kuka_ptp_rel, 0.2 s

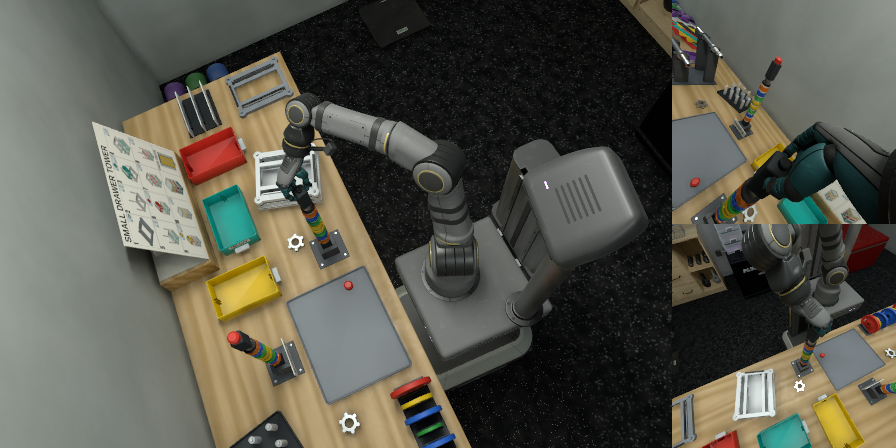R joints -67 -20 -116 84 20 83 -67, 328 -270 1156, -6 18 -98, 95 31 0, 14, tips 13 20 105, 13 57 105, 6 37 61. Torso joints 556. Base. Camera 290 330 2268, -1 -40 -92, -91 38 -16

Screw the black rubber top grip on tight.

PTP_REL {A1 0.04, A2 0.15, A3 -0.03, A4 0.01, A5 0.14, A6 -0.22, A7 0.35}
GRIP(0.2)
SET_thumb({thumb_x 1.6, thumb_y 11.4, thumb_z -5.1})
SET_index({index_x 1.9, index_y -9.9, index_z -4.9})
SET_middle({middle_x 0.0, middle_y 0.1, middle_z -2.1})
